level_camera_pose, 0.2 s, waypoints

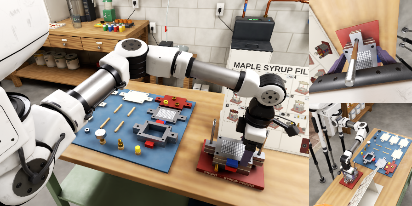R 267 488 434, -4 100 3, -37 1 -93, 90. Base. Camera 567, -2 57 82, 100 3 0
R567622358496600503463501407090 B500500500

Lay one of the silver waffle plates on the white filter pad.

R567623358496600502463501407100
